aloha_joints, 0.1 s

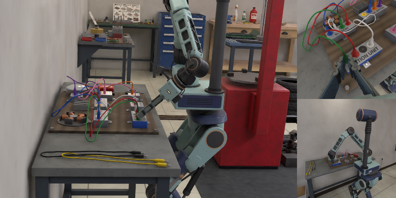R joints -60 38 30 106 -63 75 145, 270 407 68, 66 -24 -71, -35 -94 0, 11. Torso joints 306. Base. Camera 440 2002 548, -12 -96 -25, -99 11 5
[-1.043, 0.670, 0.526, 1.857, -1.107, 1.317, 2.531, 0.08, 0.306, 0.000, 0.000, 0.000]

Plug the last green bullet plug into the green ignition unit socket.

[-1.031, 0.674, 0.528, 1.858, -1.100, 1.295, 2.520, 0.00, 0.305, 0.000, 0.000, 0.000]
